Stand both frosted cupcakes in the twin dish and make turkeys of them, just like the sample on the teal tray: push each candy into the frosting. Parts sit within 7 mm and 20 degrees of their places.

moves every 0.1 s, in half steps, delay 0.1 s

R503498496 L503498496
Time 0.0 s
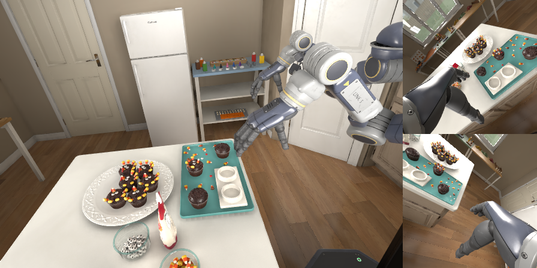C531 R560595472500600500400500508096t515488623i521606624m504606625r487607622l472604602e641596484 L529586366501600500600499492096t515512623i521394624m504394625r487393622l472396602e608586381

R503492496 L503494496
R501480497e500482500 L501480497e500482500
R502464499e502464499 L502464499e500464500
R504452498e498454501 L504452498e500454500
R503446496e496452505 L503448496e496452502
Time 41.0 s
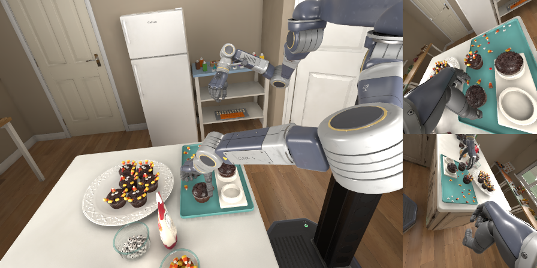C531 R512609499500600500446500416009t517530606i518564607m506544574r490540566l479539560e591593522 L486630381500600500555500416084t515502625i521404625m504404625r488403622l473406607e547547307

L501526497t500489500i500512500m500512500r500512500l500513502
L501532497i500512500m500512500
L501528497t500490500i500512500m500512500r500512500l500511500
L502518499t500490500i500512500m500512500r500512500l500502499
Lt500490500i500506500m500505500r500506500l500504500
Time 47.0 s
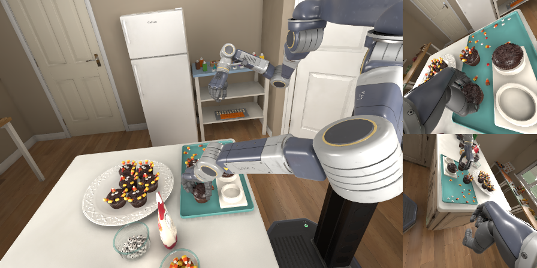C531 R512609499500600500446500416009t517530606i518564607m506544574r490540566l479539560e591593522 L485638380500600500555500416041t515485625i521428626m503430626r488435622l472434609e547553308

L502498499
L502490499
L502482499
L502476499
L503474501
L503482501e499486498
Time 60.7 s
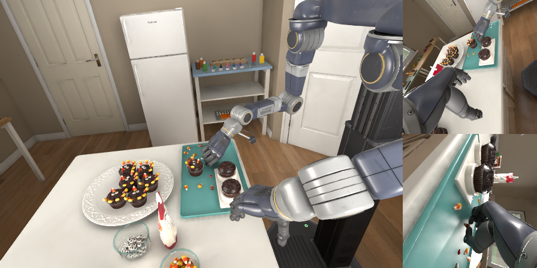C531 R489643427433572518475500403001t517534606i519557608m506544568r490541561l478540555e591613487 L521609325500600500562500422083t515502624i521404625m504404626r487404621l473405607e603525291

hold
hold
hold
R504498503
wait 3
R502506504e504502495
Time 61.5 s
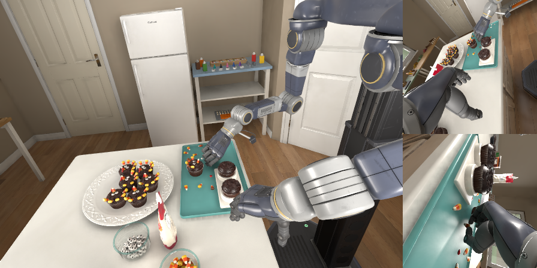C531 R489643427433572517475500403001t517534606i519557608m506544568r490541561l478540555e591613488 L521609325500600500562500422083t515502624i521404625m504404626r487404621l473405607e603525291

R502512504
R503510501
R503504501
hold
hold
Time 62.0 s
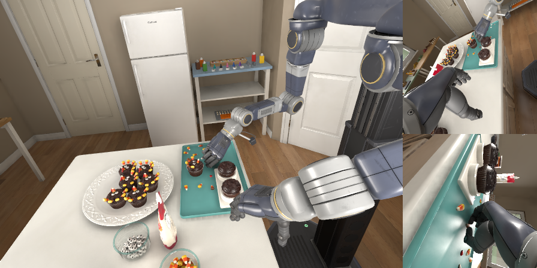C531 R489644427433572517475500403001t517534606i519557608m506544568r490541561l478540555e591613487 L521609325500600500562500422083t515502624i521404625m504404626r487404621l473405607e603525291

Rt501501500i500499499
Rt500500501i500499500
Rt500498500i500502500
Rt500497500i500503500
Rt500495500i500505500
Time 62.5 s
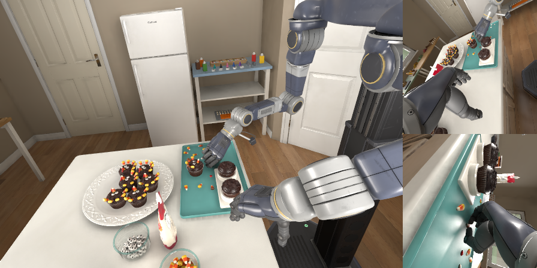C531 R489644427433572518475500403003t517533606i519558608m506544568r490541561l478540555e591613487 L521609325500600500562500422083t515502624i521404625m504404626r487404621l473405607e603525291

Ri499507500m500500502r500500501l500500501
Rt500498500i498507500m500500504r500500502l500500502
Rm500500504
Ri499501500m500500503r500500502
Ri500499500m500500502r500500502l500500501
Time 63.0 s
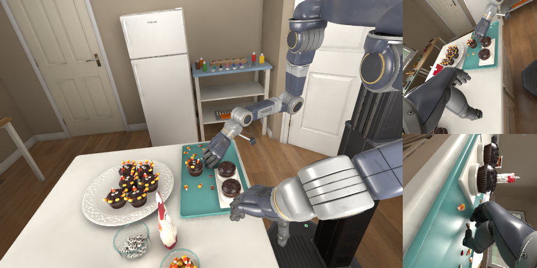C531 R489645427433572518475500403010t517530606i517566608m506543573r490541563l478540557e591613487 L521609325500600500562500422083t515502624i521404625m504404626r487404621l473405607e603525291

R502492504r500500502
R503480505500496500500m500500501r500500502l501500501
R506478508500488500500i500499500
R511484508500478500500r500499501
R508496507498478501500l500499501
R504508503498486501500
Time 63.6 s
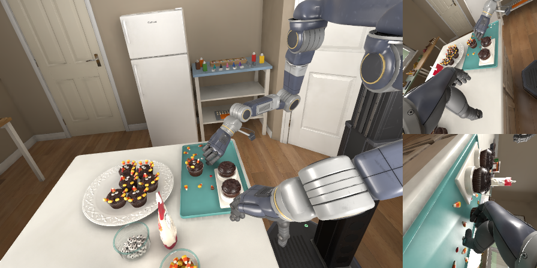C531 R490641428432572510486500401009t517530606i518564608m506543574r490540566l479540558e587609497 L521609325500600500562500422083t515502624i521404625m504404626r487404621l473405607e603525291

R503512501
hold
R503500501l501500501 L503500501
R503500501
hold
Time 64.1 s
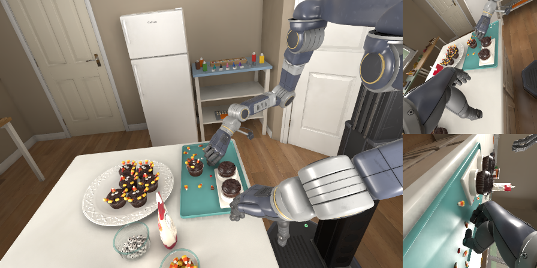C531 R491643427431572507490500401009t517530606i518564608m506543574r490540566l478539559e586609499 L521609325500600500562500422083t515502624i521404625m504404626r487404621l473405607e603525291

hold
hold
hold
R497500499500492500500
R492498497501488502500
R493498499501492502500e481492512
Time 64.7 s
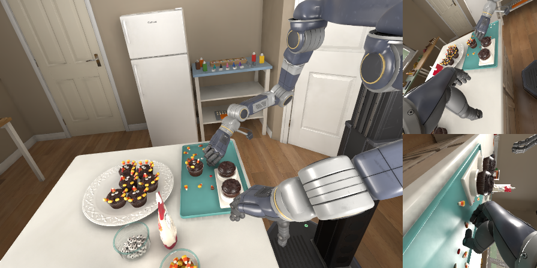C531 R490643427431572504494500400009t517530606i518564608m506543574r490540566l479539560e583607501 L521609325500600500562500422083t515502624i521404625m504404626r487404621l473405607e603525291

Re495498503
hold
hold
hold
R502508499t501504500i501496500
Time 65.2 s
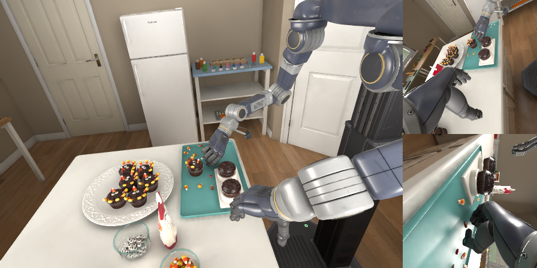C531 R489643427430572504495500400009t517530606i518564608m506543574r490540566l479539560e582607502 L521609325500600500562500422083t515502624i521404625m504404626r487404621l473405607e603525291

R501516497i501495500
R503512496t500504500i500495500
Rt500503500i500495500
Ri501495500
Ri501495500
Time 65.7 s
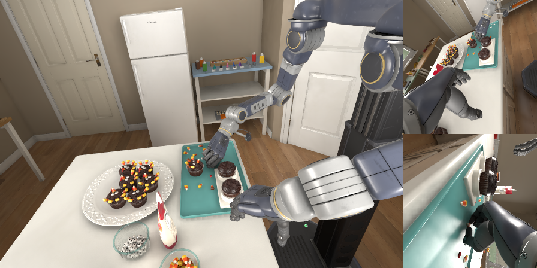C531 R489645425430571503495500400001t517535606i518558608m506543574r490540566l479539560e582607501 L521609325500600500562500422083t515502624i521404625m504404626r487404621l473405607e603525291

R503504505t500502500i501495500
Rt500500499i500498499l500500499
R501504506i500498498m500500497r500501498l500500498
R501502506t500503498i500496498r500500497l500500497
R500492504m500500497
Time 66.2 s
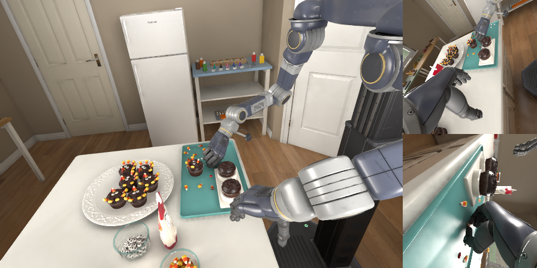C531 R489645426430572503495500400001t517534606i518557608m507543572r490540564l479539558e582607501 L521609325500600500562500422083t515502624i521404625m504404626r487404621l473405607e603526291

R502486504m500500497r500500497l501500498
R503488501t501503499l500501498
R503494501r500501498
hold
hold
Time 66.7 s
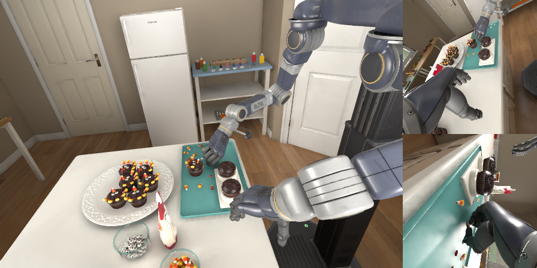C531 R489643426430572504495500400001t518534607i518556609m507543569r490541561l478540555e582607501 L521609325500600500562500422083t515502624i521404625m504404626r487404621l473405607e603525291

R504482500499498494500
R509464495500498487500e482500496
R516458487499500471500e459496490
R524458476499502455500e427486495
R531458468500500444500e396468500
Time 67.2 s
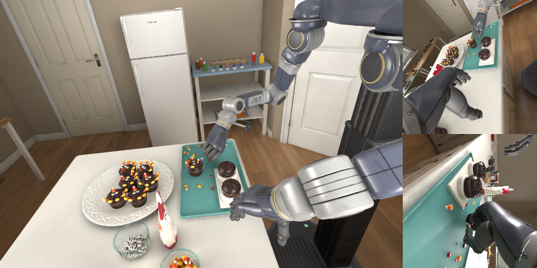C531 R493635423447585503495501400001t518534607i518556609m507543569r490541561l478540555e572606500 L521609325500600500562500422083t515502624i521404625m504404626r487404621l473405607e603525291

R537462463501500436500e385456495
R538466460501498432500
R539470457500498430500
R539476457500498430500
R540482459500498430500
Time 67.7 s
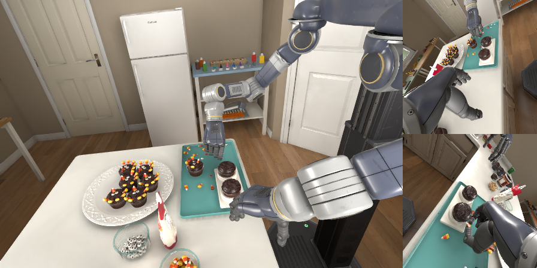C531 R505627412507600504498504400001t518534607i518556609m507543569r490541561l478540555e545594494 L521609325500600500562500422083t515502624i521404625m504404626r487404621l473405607e603525291

R534488462501498432500
R527498466502498438500
R514516475501498454500
R504532487500500473500
R498532496498500488500
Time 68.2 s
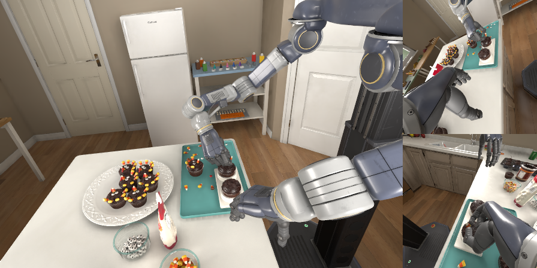C531 R512629403553585506502505400001t518534607i518556609m507543569r490541561l478540555e536590481 L521609325500600500562500422083t515502624i521404625m504404626r487404621l473405607e603525291

R498524501
hold
R501500502
hold
hold
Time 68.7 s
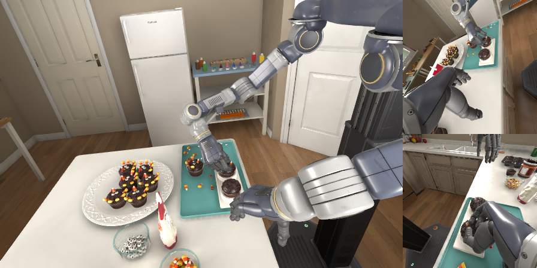C531 R511632403554584505502505400001t518534607i518556609m507543569r490541561l478540555e536590479 L521609325500600500562500422083t515502624i521404625m504404626r487404621l473405607e603525291

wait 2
Rt500502499i501498498
Rt500501499i500499499
Rt500499500i500501500
Rt500498500i499502500
Rt500496500i500503500
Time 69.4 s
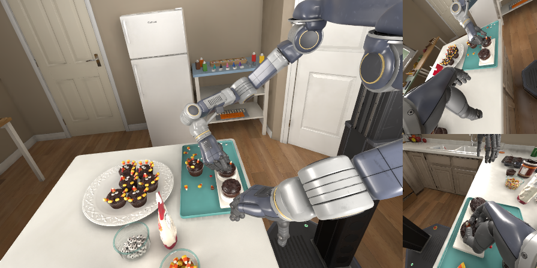C531 R511632403554584505502505400002t518533606i518557608m507543569r490541561l478540555e536590479 L521609325500600500562500422083t515502624i521404625m504404626r487404621l473405607e603525291

Rt500494501i499508500m500500501r500500501l500500501
Rt500498500i499506500m500500502r500500502l500500502
Rm500500504r500499503
Rm500500504r500499503l500500502
Rr500500502
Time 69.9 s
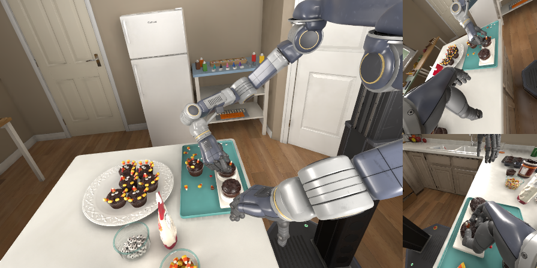C531 R511632403554584505502505400009t518530606i517564608m507543572r490540564l478540557e536590479 L521609325500600500562500422083t515502624i521404625m504404626r487404621l473405607e603525291

R504496503m500500502r500500502
R507484505l501500501e496494509
R510470511501502502500
R509458522501514506500l501499501
R509452538499526512500
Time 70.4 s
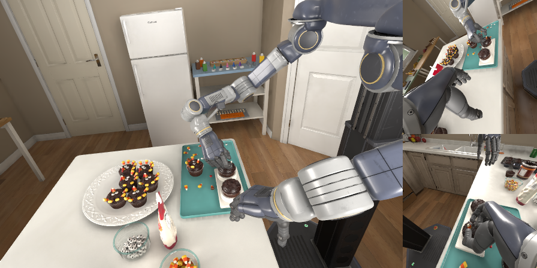C531 R512626405553585503498505400009t518530606i517564608m507543574r490540566l479540559e537590484 L521609325500600501562500422083t515502624i521404625m504404626r487404621l473405607e603525291

R506454558500540518500
R504464572502550521500l500499501
R501476580506556524500
R498488582509556525500e596538542
R495504581512556523500e600538522
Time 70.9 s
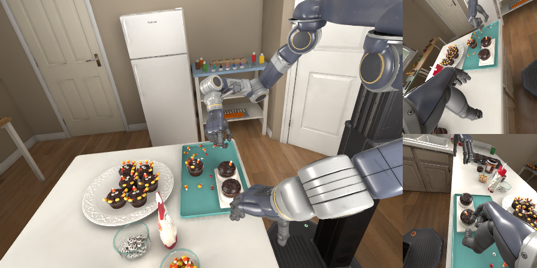C531 R511618423531594486452503412009t518530606i517564608m507543574r490540566l479539560e560601500 L521609325500600500562500422083t515502624i521404625m504404626r487404621l473405607e603525291

R495516581514556522500e606542499
R494530580516556521500
R494540575518552518500
R498542560515542512500
R499538541514530509500
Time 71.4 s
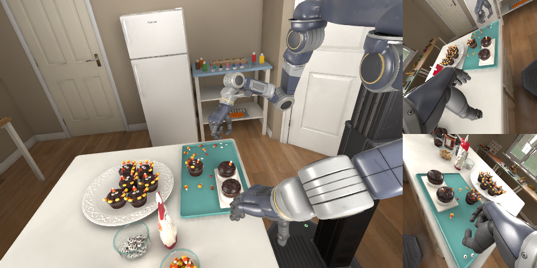C531 R509626443508599489416501446009t518530606i517564608m507543574r490540566l479539560e589612489 L521609325500600500562500422083t515502624i521404625m504404626r487404621l473405607e603526291

R498536530512522505500e547510451
R497534529512520505500e533496503
R499542532510522506500e526484554
R501556533509522504500e520476582
R502558526506516503500e510474576
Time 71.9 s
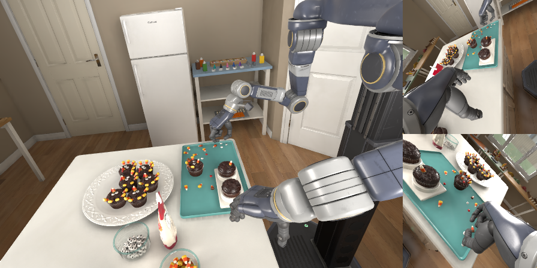C531 R507638451501600498406500465009t518530606i517564608m507543574r490540566l479539560e598611493 L521609325500600500562500422083t515502624i521404625m504404626r487404621l473405607e603526291

R502546512504508503500e499478555
R502528504e495486534
R502512499500502500500e496494513
hold
R503498501
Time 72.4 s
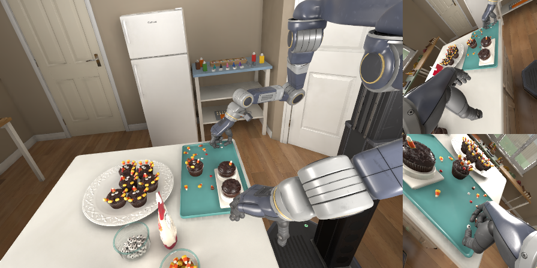C531 R507645453500600500405500469009t518530606i517564608m507543574r490540566l479539560e598607501 L521609325500600500562500422083t515502624i521404625m504404626r487404621l473405607e603525291

hold
hold
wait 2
R500508500t500505500i501494499
R497514499e491496509
R497510499
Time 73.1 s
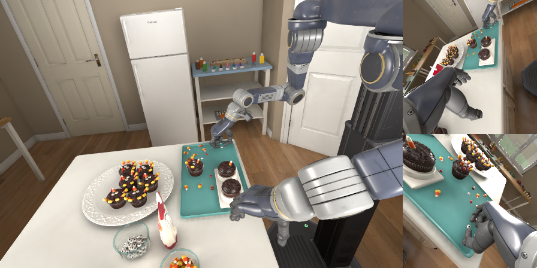C531 R507646453500600500405500469006t518532606i518562608m507543574r490540566l479539560e597607502 L521609325500600500562500422083t515502624i521404625m504404626r487404621l473405607e603525291

Ri500495500
Ri500496501
Rt499501500i500496501
Rt500499500i500500501
Rt500501499i500499499m500500499r500500499l500501499
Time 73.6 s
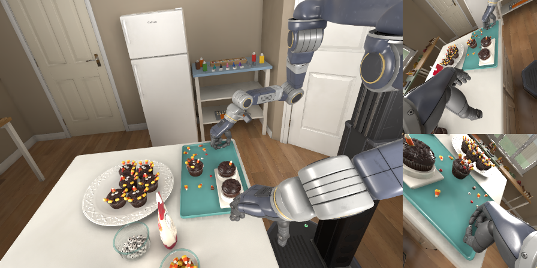C531 R506646452500600500405500469000t518535607i519556608m507543574r490540566l479539560e597607502 L521609325500600500562500422083t515502624i521404625m504404626r487404621l473405607e603525291

R504502503m500500497r500500498l501500498e495496507
R504498503t500502499i500497499r500500497l501500497e491494514
R504490503m500500497r500500497l501500497e490492515
R501482502m500500497e490492515
Rr500501498e491496509
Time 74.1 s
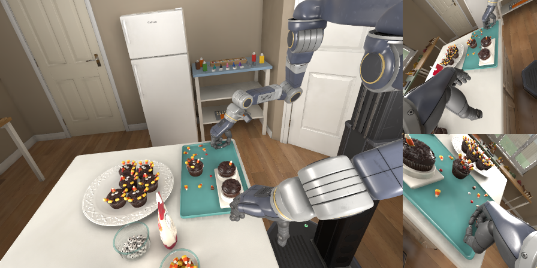C531 R506645453500600500405500469000t518534606i519556608m507543571r490540563l479539557e595605506 L521609325500600500562500422083t515502624i521404625m504404626r487404621l473405607e603525291

R503496501l500501499
hold
hold
R503482496500496500500
R502466487500490500500
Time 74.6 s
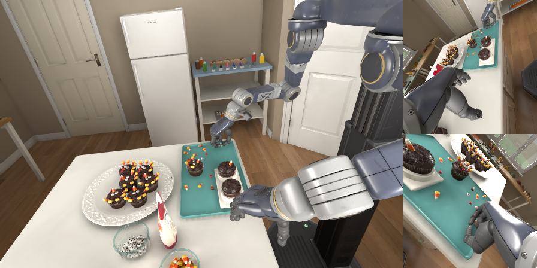C531 R506643452500600500405500468000t518534606i519556608m507543569r490541561l479540555e594605506 L521609325500600500562500422083t515502624i521404625m504404626r487404621l473405607e603525291

R501460468500478500500
R503460449502466499500
R504462430502456499500
R505466419500450500500
R504470412499448498500
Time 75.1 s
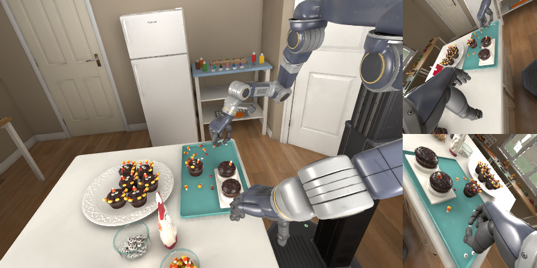C531 R507632437501600501421501439000t518534606i519556608m507543569r490541561l479540555e579604505 L521609325500600500562500422083t515502624i521404625m504404626r487404621l473405607e603525291

R503472410501446497500
R505474410502446499500
R506478411500446500500
R506486416500448500500e409460473
R504496426500454500500e422464468
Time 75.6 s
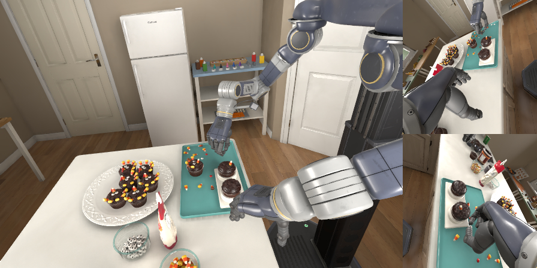C531 R507626413501600504460504408000t518534606i519556608m507543569r490541561l479540555e551595501 L521609325500600500562500422083t515502624i521404625m504404626r487404621l473405607e603525291

R505510445497466499500e451478471
R505522466497478499500e477494478
R502524487498488501500
R502520499
R502512504500500500500
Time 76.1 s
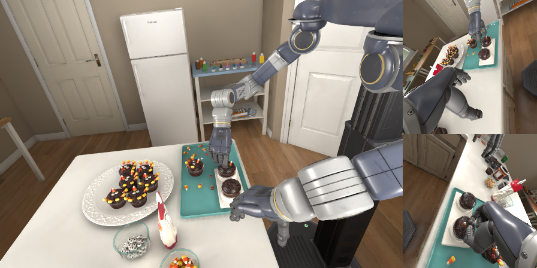C531 R508631404501600503479503402000t518534606i519556608m507543569r490541561l479540555e545593496 L521609325500600500562500422083t515502624i521404625m504404626r487404621l473405607e603525291

hold
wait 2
Rt500501499i500499499
Rt500499500i500499500
Rt500498500i500502500
Rt500497500i500503500
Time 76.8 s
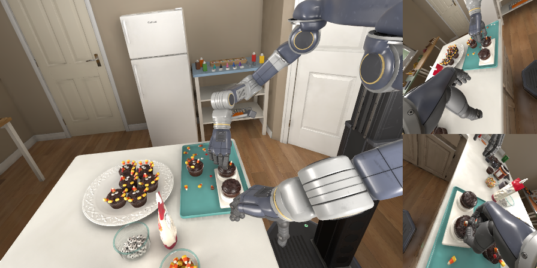C531 R508632404501600504479504402000t518534606i519555608m507543569r490541561l479540555e545593496 L521609325500600500562500422083t515502624i521404625m504404626r487404621l473405607e603525291

Rt500495500i499508500m500500501r500500501l500500501
Rt500497500i499507500m500500502r500500502l500500502
Rm500500504l500499503
Rm500500504r500500502
Rr500500502l500499502
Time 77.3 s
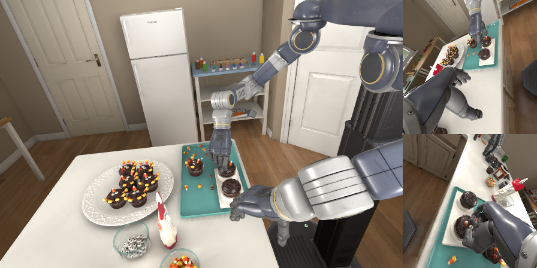C531 R508632404501600504479504402009t518529606i518564608m507543572r490541563l479540558e545593496 L521609325500600500562500422083t515502624i521404625m504404626r487404621l473405607e603525291

Rr500500502
Rr500500502
R503500505
R503492505m499500501
R502476504500502500500
R497466508499512503500
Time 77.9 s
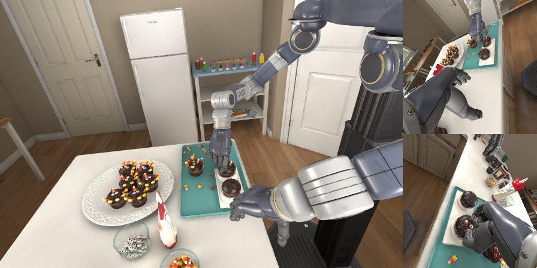C531 R508630404501600504478504402009t518529606i518564608m506543574r490540566l478539559e545593496 L521609325500600500562500422083t515502624i521404625m504404626r487404621l473405607e603525291

R492466515501528506500
R485472524502544508500
R478482532503558510500
R475492538506566511500
R474498541507568510500e516516487
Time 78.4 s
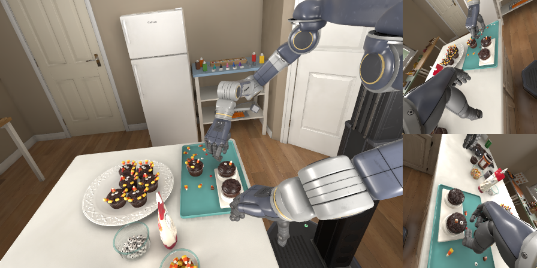C531 R503624410496600506444503417009t518529606i518564608m506543574r490540566l478539559e549596497 L521609325500600500562500422083t515502624i521404625m504404626r487404621l473405607e603525291

R471504540507568510500e508512480
R471510540509568509500e500512473
R471514540511570508500e491510466
R471518540512570505500e487504462
R471522540513568504500e481500460
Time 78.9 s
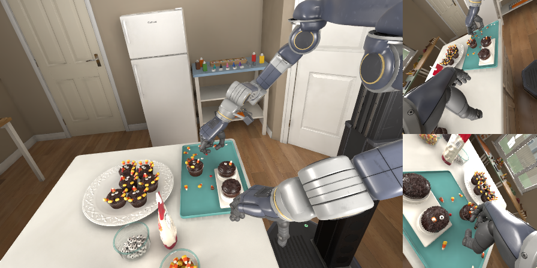C531 R495626421496599516405501468009t518529606i518564608m506543574r490540566l478539559e549599490 L521609325500600500562500422083t515502624i521404625m504404626r487404621l473405607e603525291

R471528540513566502500e476496458
R471534540513564502500
R472540537512562501500
R476546533511556499500
R483548524508544498500
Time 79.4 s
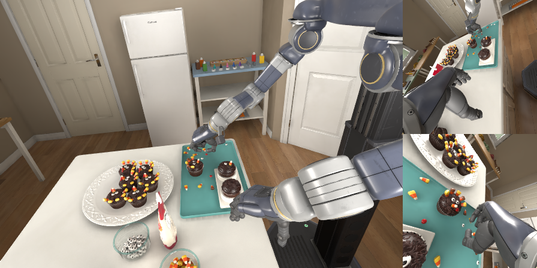C531 R487635431509596526404501528009t518529606i518564608m506543574r490540566l478539559e544598478 L521609325500600500562500422083t515502624i521404625m504404626r487404621l473405607e603525291

R490544516504528500500
R496536509503512501500
R500524504500504500500
hold
hold
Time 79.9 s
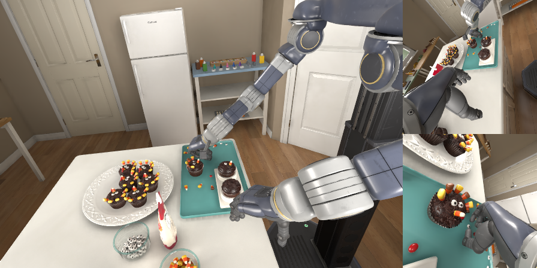C531 R485645434514595528411500546009t518529606i518564608m506543574r490540566l478539559e544598475 L521609325500600500562500422083t515502624i521404625m504404626r487404621l473405607e603525291

hold
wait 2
R500506504t500505500i501495500
R498514505
Ri500495500
Ri500496501
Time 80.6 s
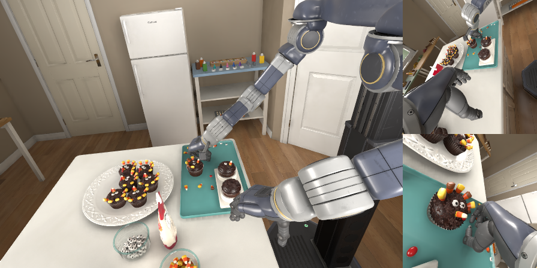C531 R484646434514595527411500546003t518534606i519560607m506543574r490540566l478539559e544598475 L521609325500600500562500422083t515502624i521404625m504404626r487404621l473405607e603525291

R503506501t500501500i500496501
Rt500501500i500496501
Rt500502500i500496501
Rt500503500i500496501
R504502500t500503500i500496500
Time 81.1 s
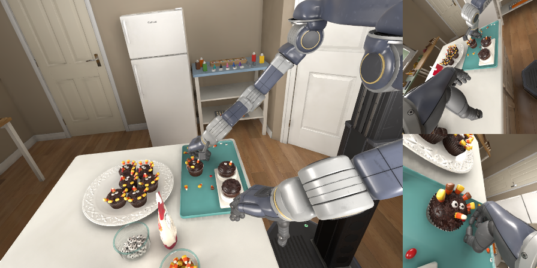C531 R484646435513595527411499546000t517536606i519555607m506543574r490540566l478539559e544598475 L521609325500600500562500422083t515502624i521404625m504404626r487404621l473405607e603525291

R504498500t500503500i500496500
R505490502t500503500
R504484503t500504500m500501500e493492504
Rt500504500i500498500
R501494502t500500499i500499500
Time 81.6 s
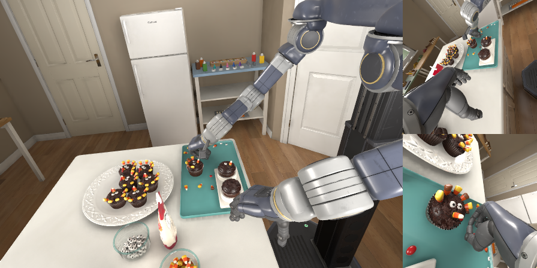C531 R484644434514595527411500545000t517540607i519553608m506543574r490540566l478539559e543598475 L521609325500600500562500422083t515502624i521404625m504404626r487404621l473405607e603525291

Rt501501498i501497498m500500498r500500498l501500499
Rt501502498i501496498m500500497r500500497l501501498
R504498503t500502499r500500498l501500498
R505496502t500499500i500501500m500500499l500500499
R507494501t500494501i499508500m500500502r500500501l500500501
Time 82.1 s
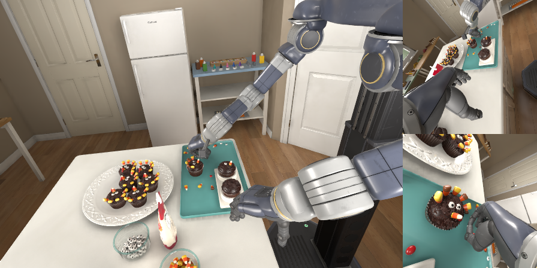C531 R485643434514595527411500545000t518540606i520551608m506543571r490540564l479539557e543598475 L521609325500600500562500422083t515502624i521404625m504404626r487404621l473405607e603525291

R504502500t500490501i498512500r500500502l500500502
R503512501t500491501i498511500m500500502
R503510501m500500502r500500502
Rl500500501
Rt500500499
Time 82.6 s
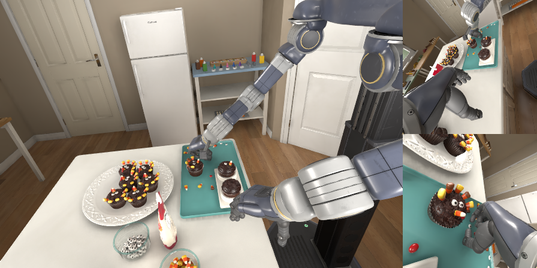C531 R485645434514595527411500545009t518530606i518564608m506543574r490540566l479539560e544598475 L521609325500600500562500422083t515502624i521404625m504404626r487404621l473405607e603525291

hold
R502500504
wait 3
R502498504500492500500
R503498505500486500500
R503498505500486500500
R503500505500488500500
